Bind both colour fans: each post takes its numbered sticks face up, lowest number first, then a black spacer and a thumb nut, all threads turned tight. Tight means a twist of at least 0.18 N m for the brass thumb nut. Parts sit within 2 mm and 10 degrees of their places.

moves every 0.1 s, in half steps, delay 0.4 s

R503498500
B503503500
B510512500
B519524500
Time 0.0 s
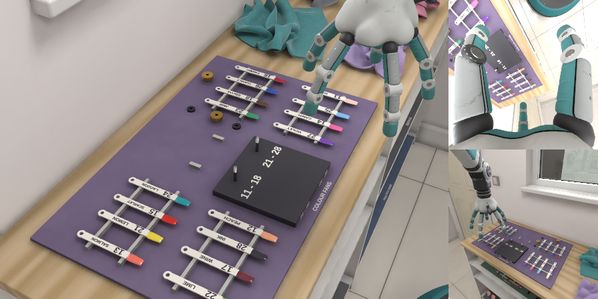C542 R548614405500600500459500409158t500410647i585472647m553573647r447573647l415472647e629490403

B527534500
B534541501
B538546501
B538546500
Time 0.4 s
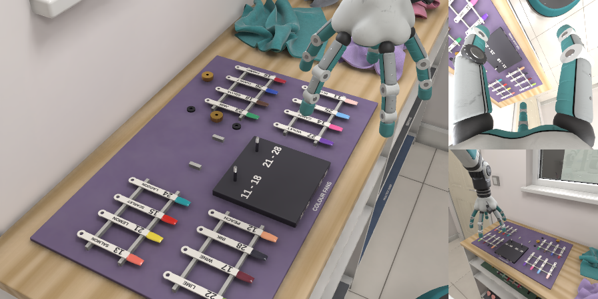C542 R545613403500600500459500409158t500410647i585472647m553573647r447573647l415472647e627490402

B535543500
B530537501
B523528501
B513516500
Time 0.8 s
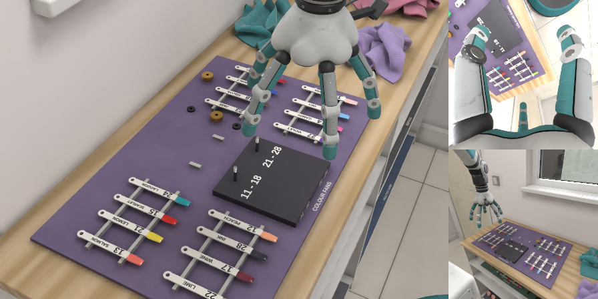C542 R523614392500600500460500409158t500410647i585472647m553573647r447573647l415472647e608490392

hold
hold
hold
hold
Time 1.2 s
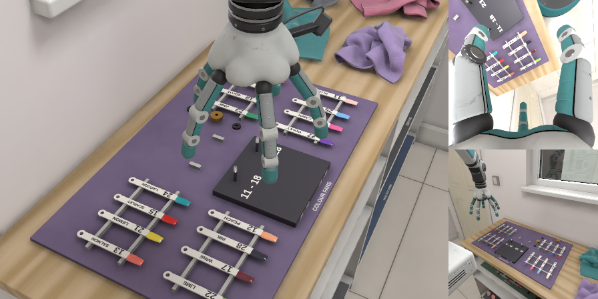C542 R507614383501600500460500408158t500410647i585472647m553573647r447573647l415472647e590490383

hold
hold
R504498502
hold
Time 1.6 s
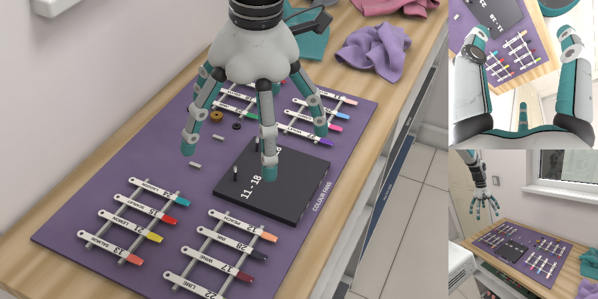C542 R507614384500600500460500409158t500410647i585472647m553573647r447573647l415472647e589490382

hold
hold
Ri501500500l499500500
Ri507498497l493498497
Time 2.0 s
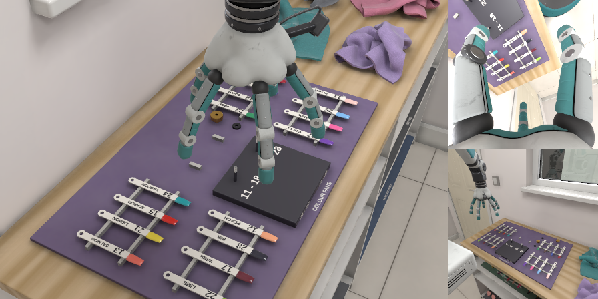C542 R507614383500600500460500409158t500410647i585472647m553573647r447573647l415472647e588490382

Ri514496493l486496493
Ri523493485l477493485
hold
Ri512496491l488496491
Ri507497494l493497494
hold
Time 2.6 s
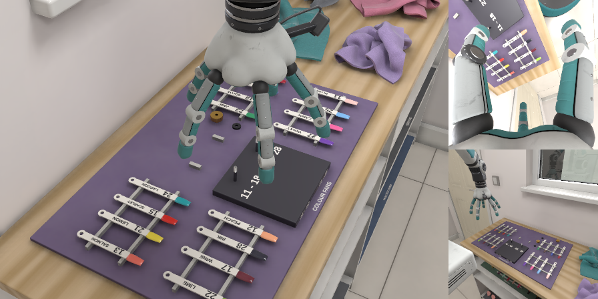C542 R507614383500600500460500409158t500410647i595469643m553573647r447573647l405469643e588490382

hold
R497502502500510500500t500503500m498498500r502498500
R491508505500522500500t500506500m496495500r504495500
R483514508500528500500t500509500m495493500r505493500
R479518509500530500500t500510500m494492500r506492500
